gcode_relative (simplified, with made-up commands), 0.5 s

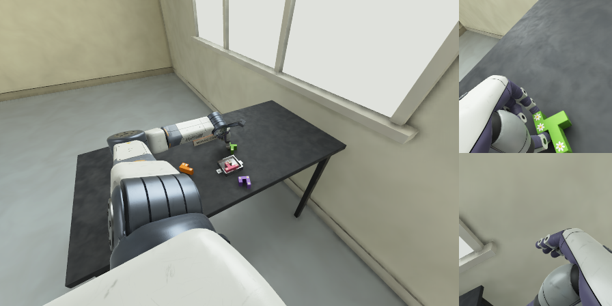R 562 -51 338, 50 74 -44, 84 -54 4, 96, tips 15 -12 123, 21 106 124, 4 106 125, -13 107 122, -28 104 102. L 443 684 29, 15 -9 -98, -50 -86 0, 15, tips 15 -26 125, 15 -69 126, 6 -43 74, -10 -40 66, -21 -39 60. Camera 92 72 607, 37 64 -67, 86 -50 0

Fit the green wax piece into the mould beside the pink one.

T2 G91 G1 X-0.6 Y-0.9 Z20.5 A0.0 B0.0 C-1.7 S0.3
T2 M100 (thumb) 1.6 -13.0 -4.3
T2 M100 (index) 2.4 12.6 -4.5
T2 M100 (middle) 0.1 -0.1 -4.6
T2 M100 (ring) 0.0 0.0 -4.1
T2 M100 (little) 1.0 -0.4 -3.7
